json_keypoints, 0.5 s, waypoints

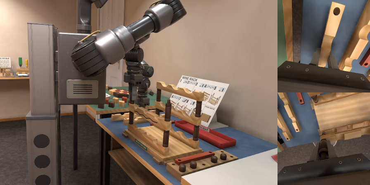R 286 31 202, 0 0 -100, 28 -96 0, 22. L 416 321 22, 0 0 -100, 27 -96 0, 24. Base. Camera 44 -1050 439, 24 95 -19, 97 -24 5
{"right": {"points": [286.2, 31.1, 322.0, 280.4, 51.6, 202.0, 292.0, 10.9, 201.9]}, "left": {"points": [415.9, 321.1, 142.1, 422.4, 300.3, 22.1, 410.4, 342.4, 22.1]}, "base": [0.0, 0.0, 0.000]}

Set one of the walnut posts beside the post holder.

{"right": {"points": [285.7, 31.1, 342.2, 283.1, 41.0, 222.2, 288.6, 21.8, 222.2]}, "left": {"points": [416.5, 320.3, 136.1, 419.6, 310.8, 16.1, 414.1, 330.1, 16.1]}}
